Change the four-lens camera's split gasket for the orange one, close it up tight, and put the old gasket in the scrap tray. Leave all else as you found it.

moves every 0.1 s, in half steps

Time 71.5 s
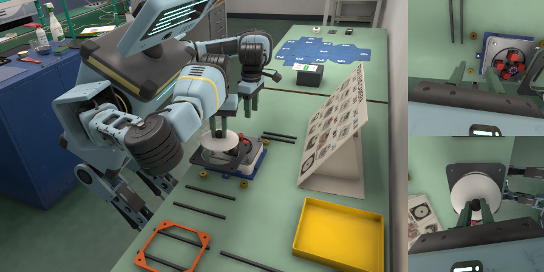C533 R504635450500600500402500520020e470592381 L533642497501600500446500416046e547603571

R452534416500502500500e415532440 L441506411499508502500
R454540420e411530446 L446504419499510502500
R458550429 L456504435500510500500
R464562438 L472502458500506500500
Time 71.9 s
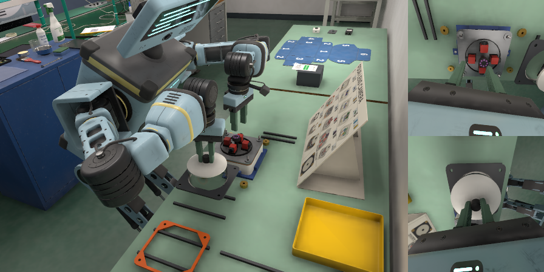C533 R494644432501600500402501521020e450599369 L522643479500600501440501420046e546603551

R475562457 L485500478498504499500
R486554477 L494500491
R495540492
R499528497
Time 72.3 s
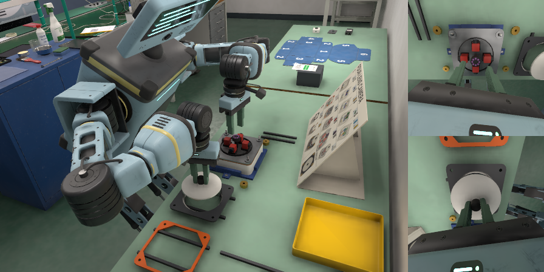C533 R490656426500600500402500521020e442606365 L520643476501600500439500421046e545602547

R500516500
hold
L501502498
hold
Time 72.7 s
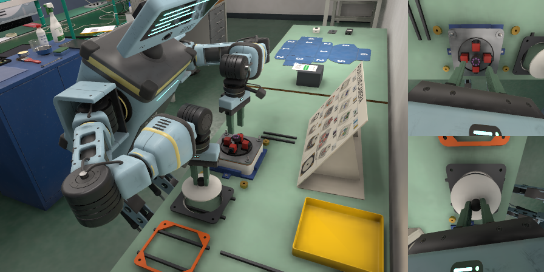C533 R490657426500600500402500521020e442607365 L520643476501600500439500421046e545602548

hold
R500510500500500500519 L500510500
L500522500501502503500
R500500500 L502532501
